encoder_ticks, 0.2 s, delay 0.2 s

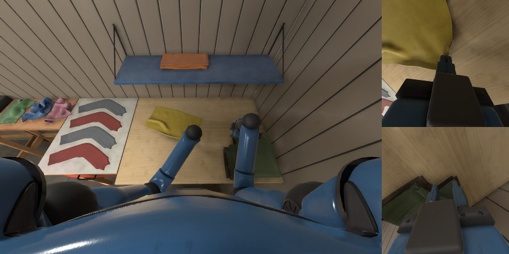R joints 7 2 125 3 -109 -76, 473 -254 128, 30 1 -95, 90 -33 29, 35. L joints -37 6 108 -15 -101 -15, 458 5 69, 32 8 -94, -68 -67 -29, 4. Torso joints 656. Base. Head 0 58. Camera 99 0 788, 53 0 -85, 0 -100 0
2127,2075,3466,2077,803,1180,35,1628,2121,3274,1872,896,1883,4,656,0,0,2048,2048,2707

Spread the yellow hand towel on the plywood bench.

2119,2085,3454,2075,806,1186,35,1585,2028,3361,1890,866,1860,2,656,0,0,2048,2049,2707
